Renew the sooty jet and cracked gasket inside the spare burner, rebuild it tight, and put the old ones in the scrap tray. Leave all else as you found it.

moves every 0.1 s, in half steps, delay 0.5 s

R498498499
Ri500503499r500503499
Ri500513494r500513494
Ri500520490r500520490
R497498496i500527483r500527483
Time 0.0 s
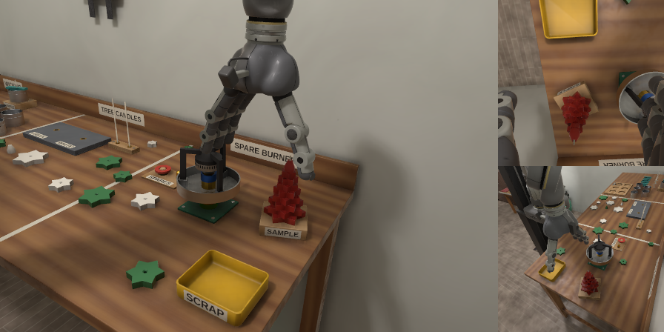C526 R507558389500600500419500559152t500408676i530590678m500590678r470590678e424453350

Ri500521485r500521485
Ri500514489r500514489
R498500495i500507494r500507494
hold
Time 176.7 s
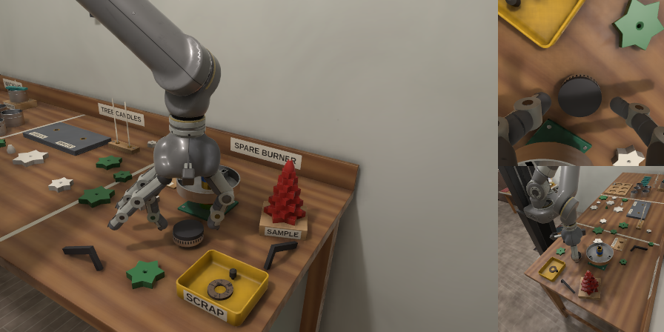C526 R476597392497600500401497488073t500451676i530624657m500547678r470624657e397470401

hold
Rt500504500m500496500
Rt500505500m500495500
Rt500505500m500495500
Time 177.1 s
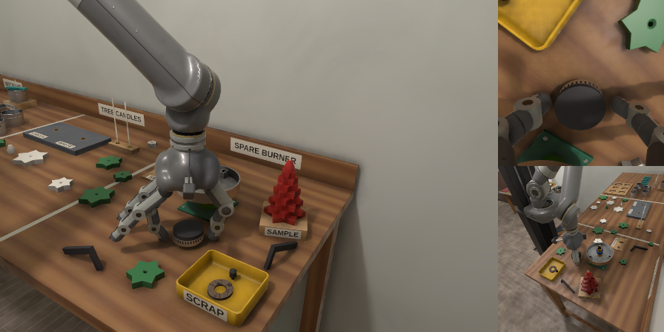C526 R476602392497600500401497488073t500451676i530624657m500547678r470624657e399473404

Rt500505500m500495500
Rt500505500m500495500
Rt500505500m500495500
Rt500505500m500495500
Rt500505500m500495500
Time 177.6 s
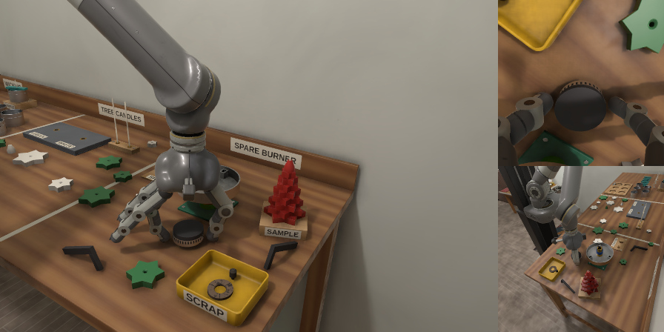C526 R476603392498600500401498488067t500454676i530624657m500544678r470624657e400473404

Rt500506500m500499500
Rt500507499i500498502m500489498r500498502
Rt500514496i500495505m500478494r500494505
Rt500519494i500493506m500468490r500493506
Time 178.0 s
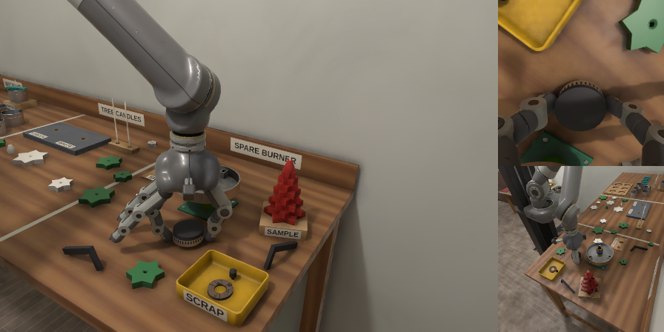C526 R476603392498600500401498488055t500459676i530624657m500538678r470624657e400473404

R498498499i500492506r500492506
R498488499t500520495i500492506m500468490r500492506
R498472499i500492506r500492506
R497450501i500492505r500492505
R500428504500494500500i500492505r500492505
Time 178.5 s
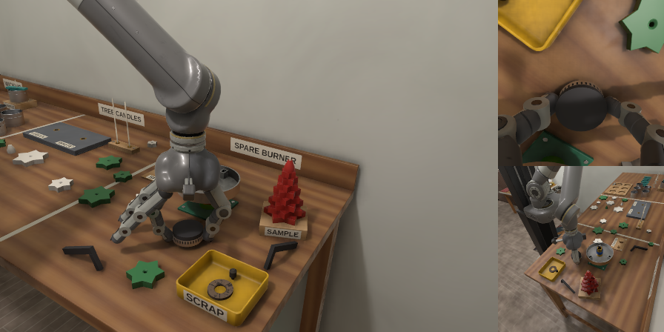C526 R476603392498600500401498488051t500462676i530622659m500537678r470621660e400473404

R504408521500478500500i500492505r500492505
R509396542500460500500i500492505r500492505
R513396571499434502500i500492504r500492504
R518404595498412499500
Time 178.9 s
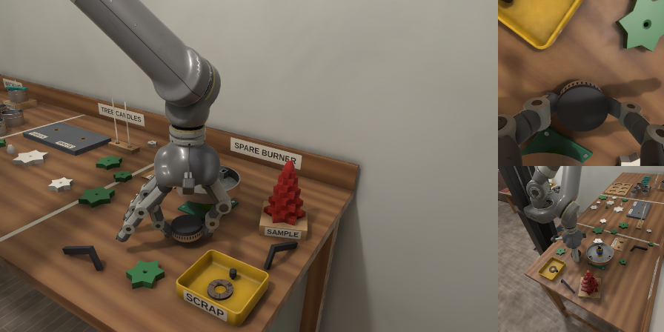C526 R476598392498600500401498488050t500462676i530612667m500536678r470611667e398472403

R522428601498406499500i500496502r500495502
R519452593500412500500i500496502r500496502
R514482570502434501500
R508508543502460501500
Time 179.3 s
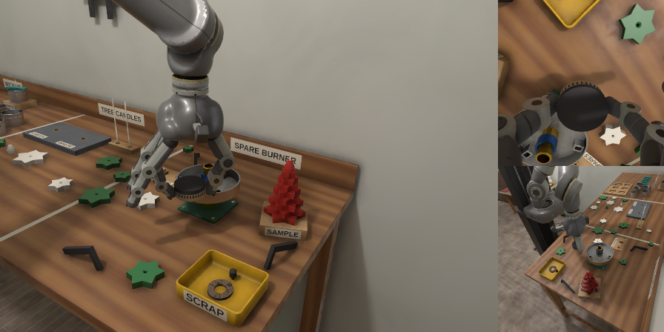C526 R477578399498600500406498465050t500462676i530602673m500536678r470602673e391464394

R501534519503480499500
R500550504
R497548496
R497534496
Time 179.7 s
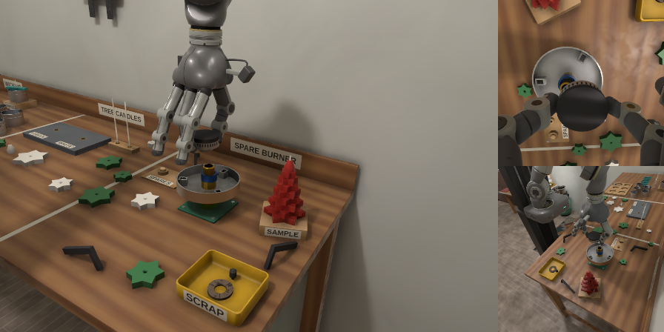C526 R482564420499600497449497414050t500462676i530596676m500536678r470595676e394460389

R498514499
R498502499
hold
hold
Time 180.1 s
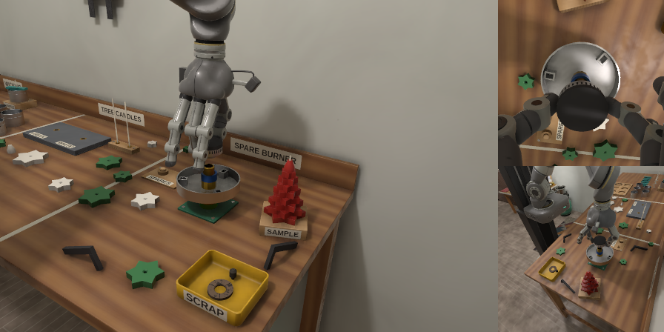C526 R483572424499600498461497408050t500462676i530595677m500536678r470594677e397463393

R497506498497500498500
R497512498
R496516500497500498500
R498516499
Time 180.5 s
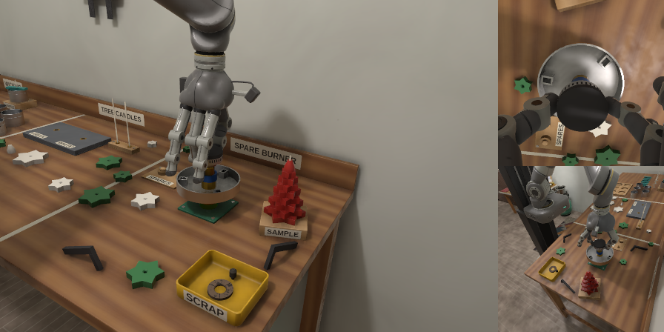C526 R483576424499600498461498408050t500462676i530595677m500536678r470594677e398465395

R499510497
hold
hold
hold
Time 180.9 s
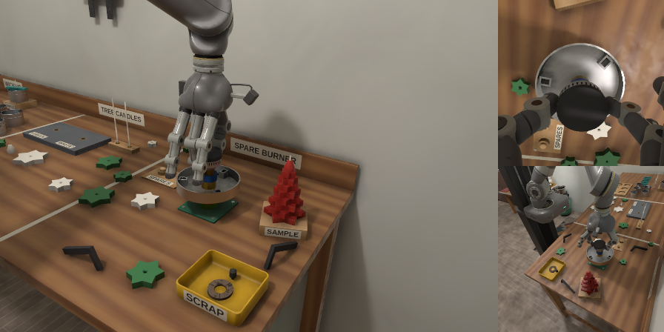C526 R482578424500600496461497408050t500462676i530595677m500536678r470594677e398466396

R498504499t500515496m500476493
Rt500505499m500492498
Rt500499500m500501500
R498502499t500498500m500502500
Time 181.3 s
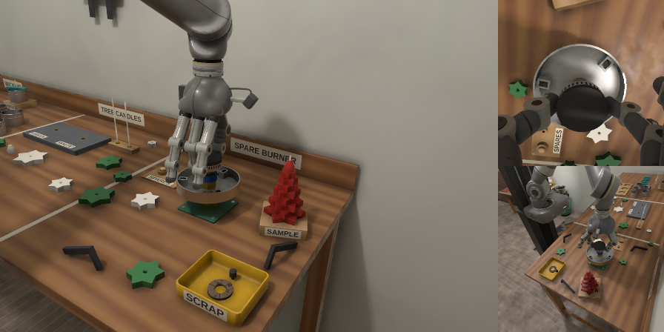C526 R483579424501600496461496408050t500462676i530595677m500536678r470594677e398467397

R498500499t500497500m500502500
R498496499t500496500m500503500
R497490498t500489500i500515492m500510500r500515492
R497480498t500491500i500520488m500508500r500517491
R498468499i500521487r500517490
R500460500i500516489r500516489
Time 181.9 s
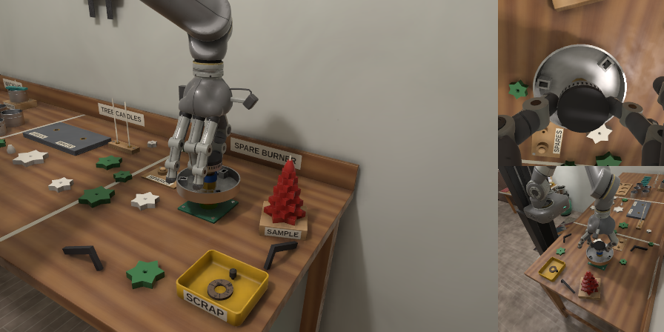C526 R483580424501600496461496408054t500461676i530595677m500539678r470594677e398467397

R498466499i500511492r500513490
R498476499i500506495r500509492
Ri500503497r500504496
Rr500505496
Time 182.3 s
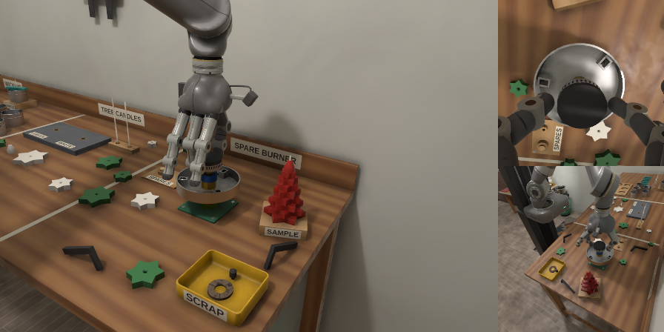C526 R482577424500600496461496408070t500453676i530606671m500546678r470605671e397466396

Ri500501499r500505496
Ri500504497r500505496
R499498497t500504500i500503497m500496500
R501490494501498498500t500512500m500488500r500501499
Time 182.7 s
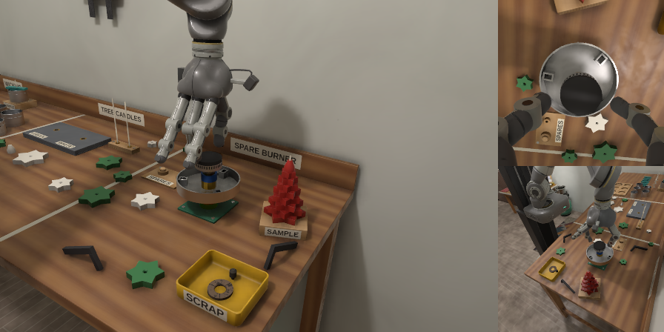C526 R482570424501600496461496408073t500451676i530623659m500548678r470620661e396464393

R505482487497492496500t500512500m500488500
R515486469495480488500t500512500m500488500
R529496452495466481500t500512500m500488500
R543500428493450471500t500512500m500488500
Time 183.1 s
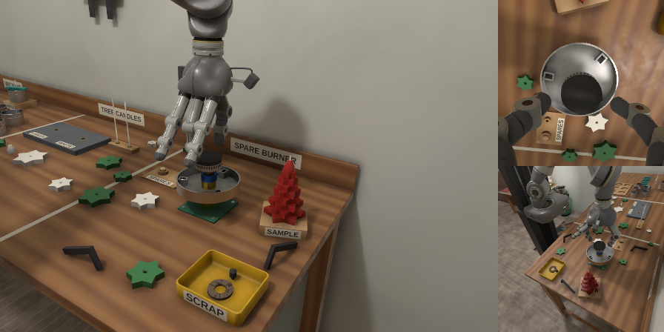C526 R482570424501600496461496408073t500451676i530623659m500548678r470624658e396464393

R555500409494438462500t500501500m500499500
R555498405499434461500t500506499i500497502m500491498r500497502e490456419
R554500407503436461500t500503500i500501500m500496500r500499500e501460411
R543502423504450468500t500505500i500501499r500501499e512470417
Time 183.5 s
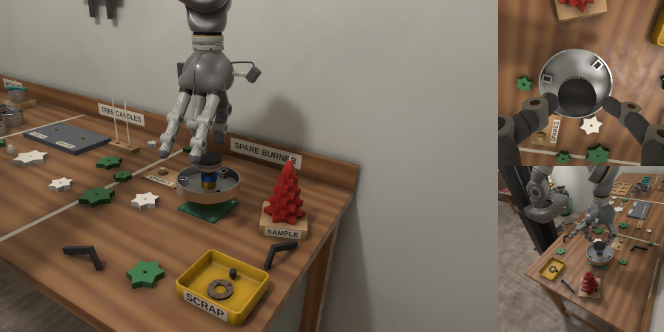C526 R485567421505600494468496405051t500462676i530625657m500536678r470625657e395462391

R524502452502472480500t500501500e515484444
R515504474502484488500t500508498i500496503m500488496r500498503e513492468
R510506483503488490500t500502500i500501500m500499500r500500501e514496478
R509504480504488493500t500505499i500498502m500492498r500497503e515496476
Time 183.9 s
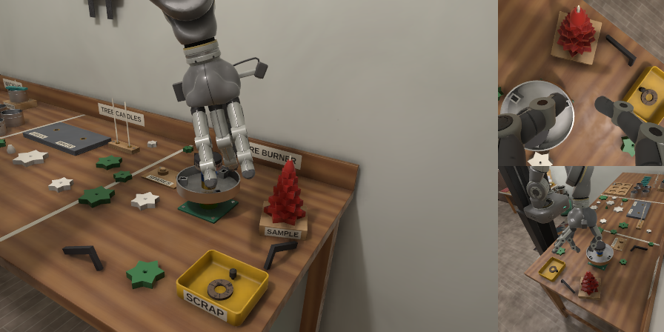C526 R497567403532595500511496401034t500469676i530624658m500527678r470624657e393453376

R510504478504488493500t500499501i500502499m500506502r500501499
R509504480504488493500
R509504480504488493500t500498501
R510502478504488493500
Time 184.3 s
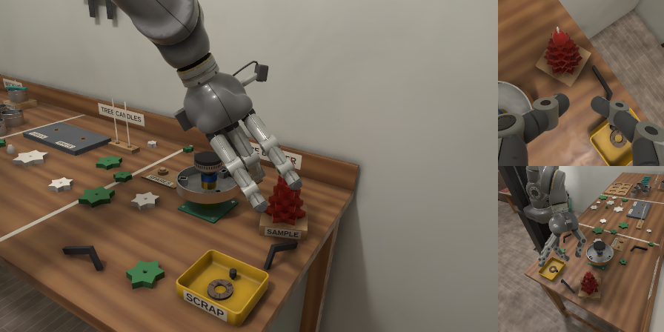C526 R504568392545588513537494407023t500474675i530624657m500520677r470625657e396448362

R509504480504486493500r500502498
R508504482504486493500
R508510482504488493500e520502493
R508516482503490495500
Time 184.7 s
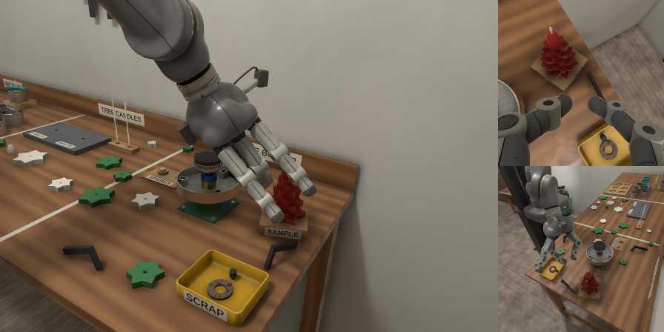C526 R507569388548585519545494411020t500477675i530625657m500520678r470623658e399447355

R509520484503490495500
R509520484503490495500
R507520483503490495500r500503497
R508520486504490493500
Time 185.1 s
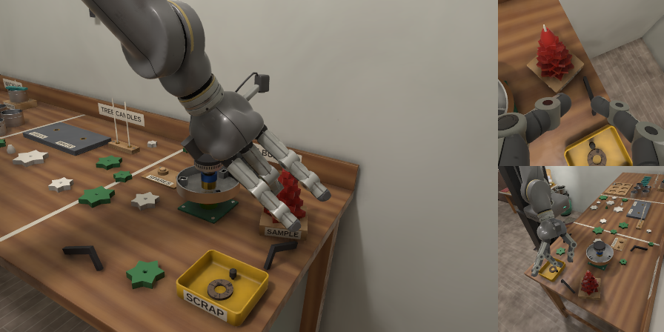C526 R509570384551582527554494416023t500476676i530625657m500523678r470623659e403446348

R509522484504490493500
R508542486505492496500
R504566489504494497500
R501562494501496498500
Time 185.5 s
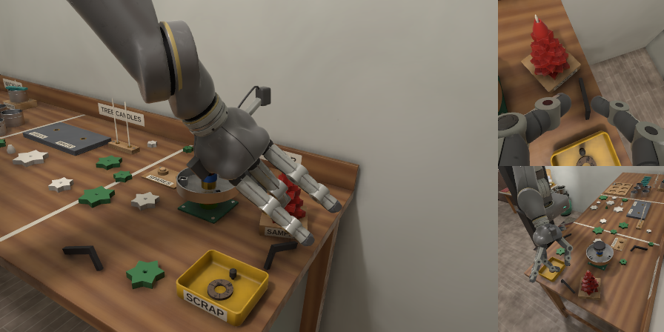C526 R512574380551580532560494420023t500476676i530625657m500523678r470623659e408448349

R499542497e539520517
R497520498e519512506
hold
hold
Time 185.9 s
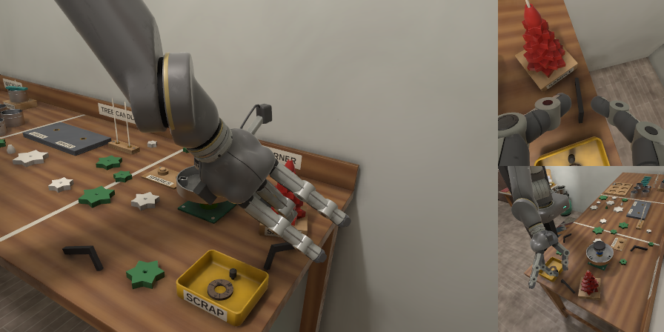C526 R514581378552577538565494424023t500476676i530625657m500523678r470622659e416450351

hold
R500514496500494500500
R504528493500488500500
R506534494
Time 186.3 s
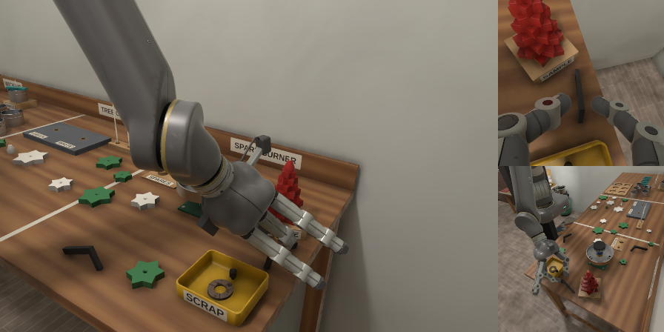C526 R514591377552576539566494425023t500476676i530625657m500523678r470622659e425455355

R502530497
R496518500
hold
hold
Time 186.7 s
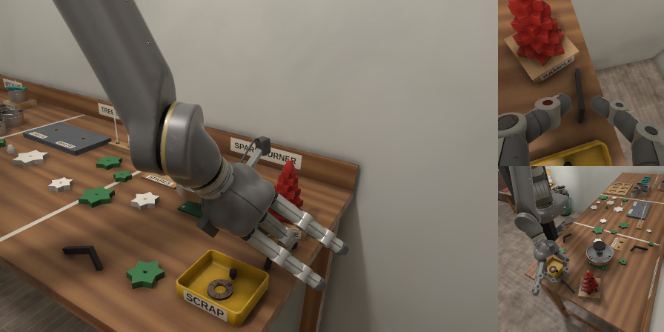C526 R514592377551576540568493427023t500476676i530625657m500523678r470622659e426456355

hold
Rt500504500m500496500r500502498
Rt500505500m500495500
Rt500505500m500495500
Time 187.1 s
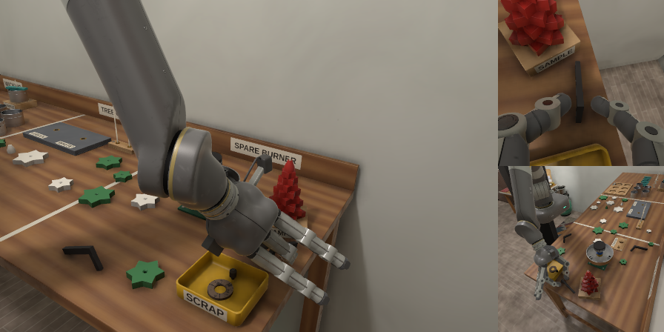C526 R515598376549576542570494429023t500476676i530625657m500523678r470622659e432460357

Rt500505500m500495500
Rt500505500m500495500
Rt500505500m500495500
Rt500505500m500495500
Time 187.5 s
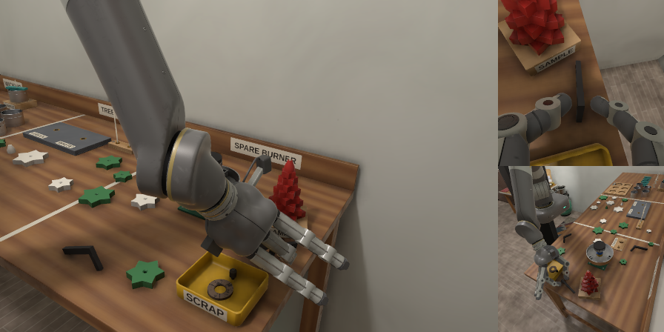C526 R515598376549576542570494429020t500477676i530625657m500521678r470622660e432460357

Rt500505500m500495500
Rt500504498m500493497
Rt500512494i500496503m500480490r500499500
Rt500520490i500493506m500469482r500496503
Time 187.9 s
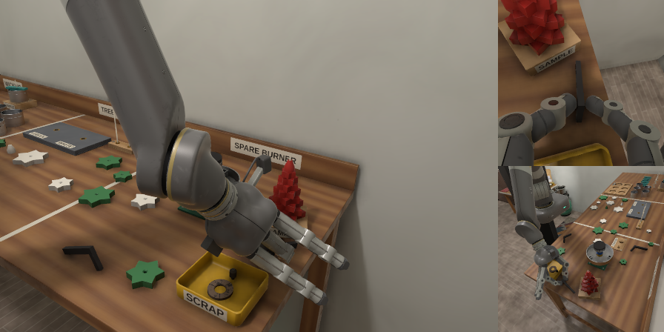C526 R515598376549576542570494429008t500483676i530625657m500515678r470621660e432460357

Rt500522489i500493506m500467481r500493505
R498498499t500522489i500492506m500466481r500495504
R498488499i500492506r500497502
R498476499i500492506r500499501
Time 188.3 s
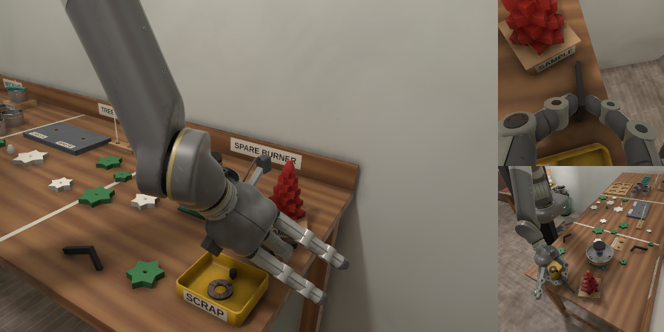C526 R515598376549576542570494429003t500485676i530625657m500512678r470621660e432460357

R495458504497506501500i500492505
R492446510494512506500i500492505r500497502
R490454510493512508500r500498501
R492470507494512506500i500494504e468482484
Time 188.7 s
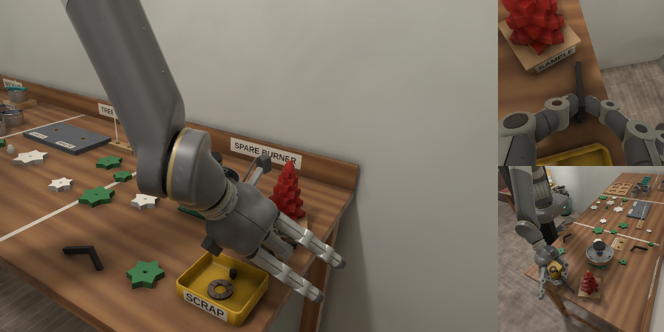C526 R515598376549576542570494429001t500487675i530615665m500511677r470610669e432460357

R493480508497512505500i500495503r500498501e476488486
R493480508497512505500r500496502e477490492
R492478510495510504500i500499500e477490496
R492478510494510506500r500496502e476492505
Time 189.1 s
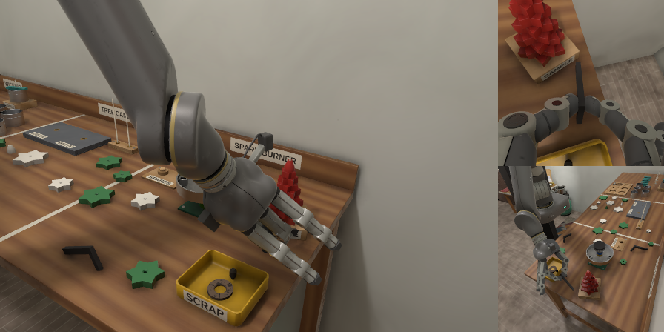C526 R514588377550578537566494425001t500487675i530606671m500511677r470608670e424454354

R493478508494512506500i500499500r500496502
R493478508497512505500i500497501r500496502
R493478508497512505500
R492482507496514507500i500496501r500497501
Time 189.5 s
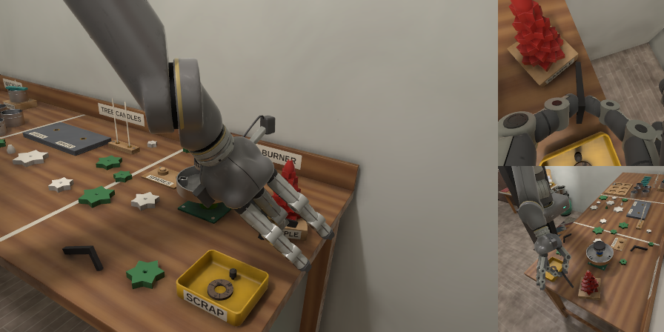C526 R513584379549582530559494420001t500487675i530600674m500511677r470604672e417451351

R492482510496516507500
R491484511495516509500i500498501r500497501e481504538
R490484510495518509500r500497501e484504537
R492482510497518510500e484506537
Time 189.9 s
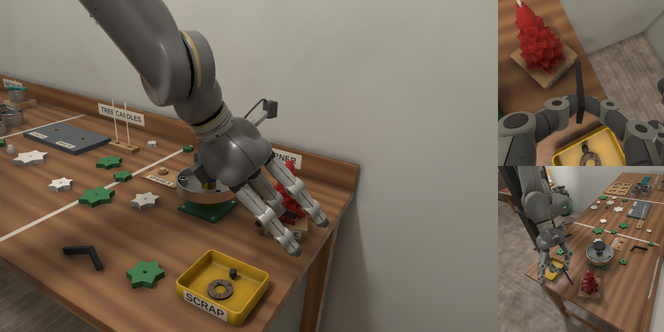C526 R512579381548585523553493415001t500487675i530598675m500511677r470600674e411449353

R491484511497516510500e487510536
R492484510495516509500e489510533
R490482510495518509500e491508529
R490482510495518509500e493508528
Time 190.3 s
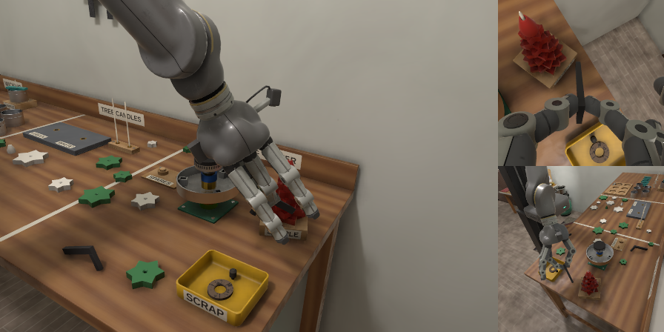C526 R510575383545588515543494410001t500487675i530595676m500511677r470597675e405449360

R491484511497516510500e499510527
R490484513496518511500e502510526
R485480524497536521500e515516531
R477478538498554533500e535522536
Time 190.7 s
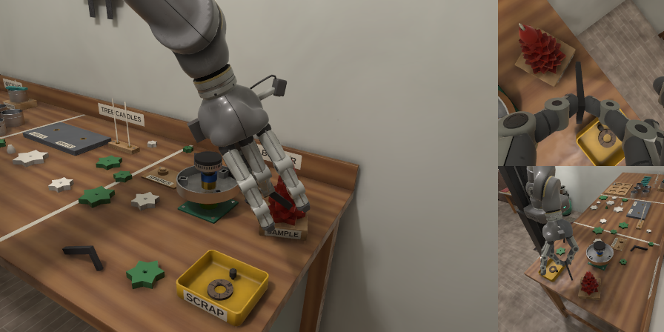C526 R508571385540591507531494405001t500487675i530595676m500511677r470595676e401450366

R475478541499564538500e554528535
R471486544508572543500e565538540
R466496545515578547500e570544543
R464502549524582548500
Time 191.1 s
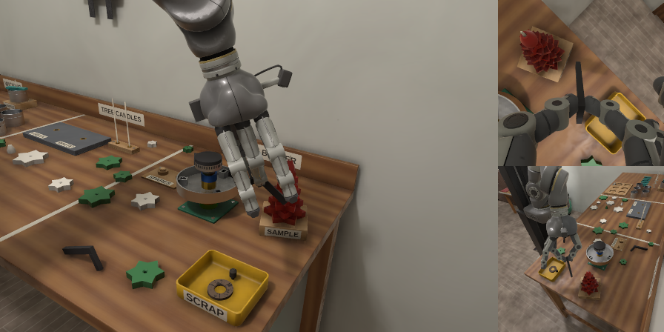C526 R506567388532595498516493402001t500487675i530595676m500511677r470595676e400452371

R464504549530584544500
R467500539532574536500
R474500531531560526500
R479500521523542517500
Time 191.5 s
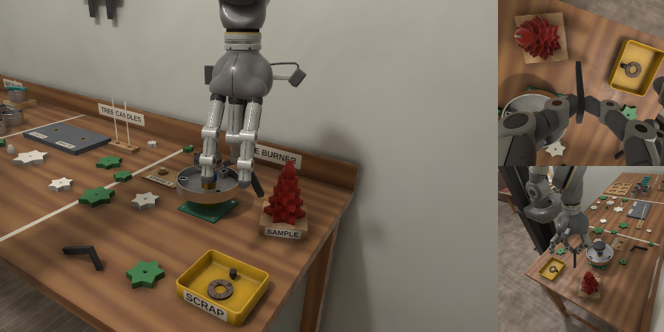C526 R499563397499600493467493406001t500487675i530595676m500511677r470595676e409457378

R487500511514524508500
R494504506508510502500
R496510503
R498518499
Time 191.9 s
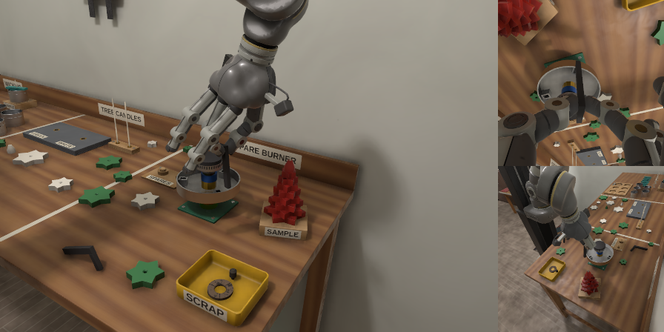C526 R492563408473594522422492438001t500487675i530595676m500511677r470595676e418462381

R498524499
R498518499
hold
hold
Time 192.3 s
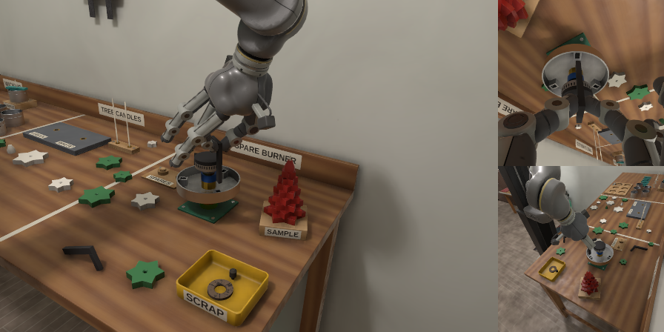C526 R490564411472590535413492451001t500487675i530595676m500511677r470595676e419461379

R497506498
R498516499499498502500
R498524499
R498524499
